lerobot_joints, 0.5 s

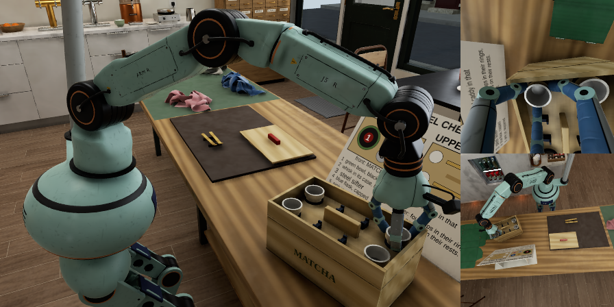R joints 51 51 55 13 60 146, 437 -527 125, 15 -6 -99, -91 37 -16, 41, tips 0 -27 146, 25 15 146, -25 14 146. Torso joints 255. Base. Camera -55 -878 583, 34 82 -47, 92 -39 -2
{"j1.pos": 51.0, "j2.pos": 51.5, "j3.pos": 55.3, "j4.pos": 12.9, "j5.pos": 60.1, "j6.pos": 146.2, "grip.pos": 29, "thumb_x.pos": 0.0, "thumb_y.pos": -26.9, "thumb_z.pos": 146.2, "index_x.pos": 25.2, "index_y.pos": 14.9, "index_z.pos": 146.3, "middle_x.pos": -25.2, "middle_y.pos": 14.4, "middle_z.pos": 146.2, "t1.pos": 255.0, "forward.pos": 0.0, "left.pos": 0.0, "turn_left.pos": 0.0}

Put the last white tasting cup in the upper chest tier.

{"j1.pos": 51.0, "j2.pos": 51.6, "j3.pos": 55.1, "j4.pos": 12.9, "j5.pos": 60.2, "j6.pos": 146.3, "grip.pos": 39, "thumb_x.pos": 0.0, "thumb_y.pos": -38.8, "thumb_z.pos": 146.2, "index_x.pos": 29.2, "index_y.pos": 17.4, "index_z.pos": 146.3, "middle_x.pos": -29.1, "middle_y.pos": 16.9, "middle_z.pos": 146.2, "t1.pos": 255.0, "forward.pos": 0.0, "left.pos": 0.0, "turn_left.pos": 0.0}
